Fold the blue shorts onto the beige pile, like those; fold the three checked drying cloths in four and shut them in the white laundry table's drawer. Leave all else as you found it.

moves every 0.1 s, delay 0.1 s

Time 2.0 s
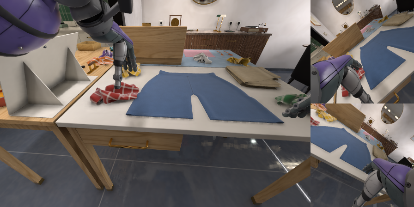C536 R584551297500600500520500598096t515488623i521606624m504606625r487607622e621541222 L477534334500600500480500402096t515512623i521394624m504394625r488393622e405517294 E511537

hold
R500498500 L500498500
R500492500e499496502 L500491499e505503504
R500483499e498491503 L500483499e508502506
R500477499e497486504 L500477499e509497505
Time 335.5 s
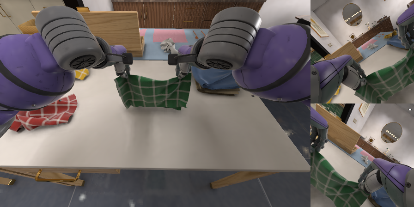C550 R520562337496598521495479598000t516543622i522555625m504554624r488551621e594544286 L473562337505598521495521402000t517456622i522442625m504443624r488446622e404553283 E500550

B495484500
R501500500 B494479500
B493474500
B492470499
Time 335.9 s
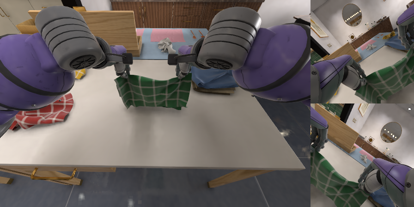C550 R520562337496598521495479598000t516543622i522555625m504554624r488551621e594544286 L473562337505598521495521402000t517456622i522442625m504443624r488446622e404553283 E500550

B491467499
B490465500
L501499499 B489464500
B489462500
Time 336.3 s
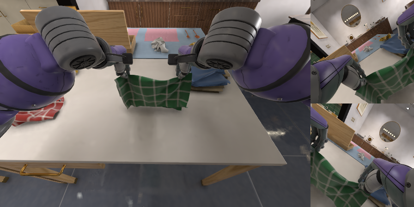C549 R520562337496598521495479598000t516543622i522555625m504554624r488551621e596544286 L473562337504598521495521402000t517456622i522442625m504443624r488446622e406553283 E500550

B489461499
B489462500
B489462500
B490464500
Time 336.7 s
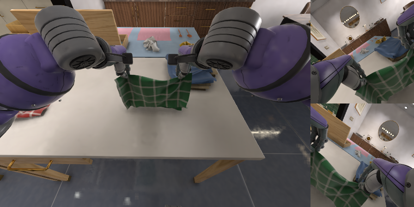C550 R520562337496598521495479598000t516543622i522555625m504554624r488551621e594544286 L473562337504598521495521402000t517456622i522442625m504443624r488446622e404553283 E500550

B491466499
B491469499
B492472500
B493476500
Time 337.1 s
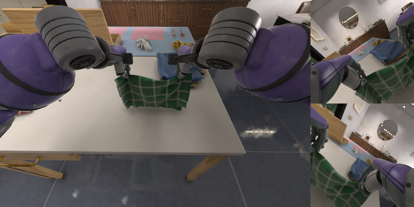C550 R520562337496598521495479598000t516543622i522555625m504554624r488551621e594544286 L473562337504598521495521402000t517456622i522442625m504443624r488446622e404553283 E500550

B494480500
B495484500
B497490500
B499495500
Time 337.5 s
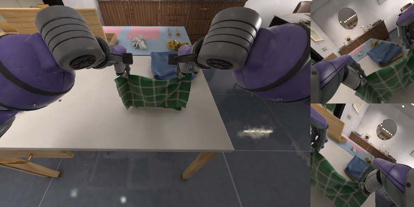C549 R520562337496598521495479598000t516543622i522555625m504554624r488551621e594544286 L473562337504598521495521402000t517456622i522442625m504443624r488446622e404553283 E500550

hold
hold
hold
hold
